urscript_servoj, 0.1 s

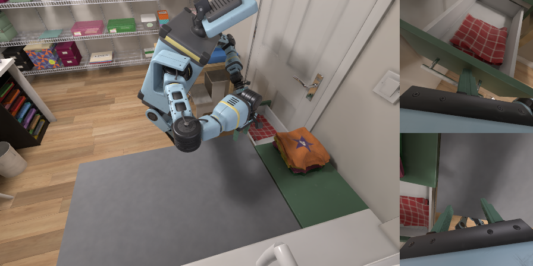R joints 107 67 -80 124 -93 95 91, 410 -310 894, -3 -3 -100, -56 -83 4, 65. L joints 77 64 -96 123 7 -28 56, 423 182 713, 52 -52 -68, -69 -72 2, 0. Torso joints 384. Base. Camera 378 -950 1553, -18 66 -73, 97 26 0
servoj([1.8751, 1.1621, -1.3884, 2.1699, -1.6245, 1.6591, 1.5956]) # right
rq_move(105) # right
servoj([1.3405, 1.1096, -1.6711, 2.1394, 0.1234, -0.4835, 0.9833]) # left
rq_move(255) # left
set_torso([0.384])
set_base([0.000, 0.000, 0.0000])

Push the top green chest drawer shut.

servoj([1.8751, 1.1621, -1.3882, 2.1681, -1.6243, 1.6589, 1.5936]) # right
servoj([1.3458, 1.0848, -1.6683, 2.1317, 0.1325, -0.4998, 0.9813]) # left
rq_move(254) # left
set_base([0.000, 0.000, -0.0002])
